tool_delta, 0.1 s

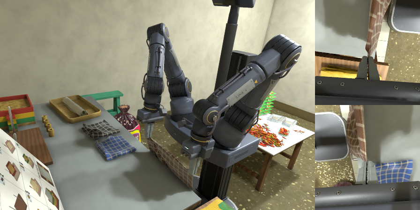R -4 502 845, -5 100 -4, -80 -7 -60, 2. L 161 502 623, -6 100 -4, 80 7 59, 2. Base. Camera 1390, 3 39 92, 100 -7 0

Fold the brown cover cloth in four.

R498536514500500500498 L499464515501500500499
